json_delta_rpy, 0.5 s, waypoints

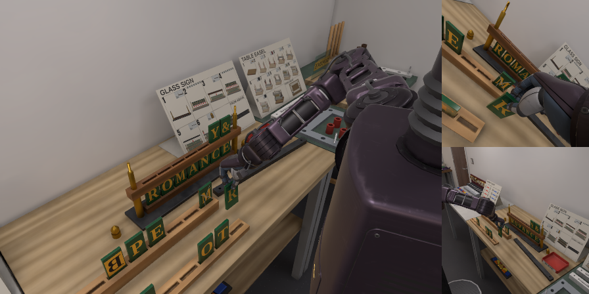R 369 -335 143, -1 0 -100, 94 -33 -1, 4, tips 13 32 105, 20 48 105, 5 48 106, -8 35 48, -18 34 43. Base. Camera 142 265 729, 32 -75 -58, -92 -38 -1

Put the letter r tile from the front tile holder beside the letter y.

{"arm": {"position": {"x": 79.6, "y": -92.2, "z": 61.6}, "rotation": {"roll": -0.3, "pitch": -0.1, "yaw": -0.5}, "grip": 0.00, "thumb": {"thumb_x": 0.9, "thumb_y": 11.1, "thumb_z": -3.9}, "index": {"index_x": -1.2, "index_y": -6.0, "index_z": -2.1}, "middle": {"middle_x": -0.2, "middle_y": -5.6, "middle_z": -2.4}, "ring": {"ring_x": 0.0, "ring_y": 0.3, "ring_z": -0.4}, "little": {"little_x": 0.0, "little_y": 1.0, "little_z": -0.3}}, "base": {"forward": -0.2, "left": -0.1, "turn_left": 0.0}}
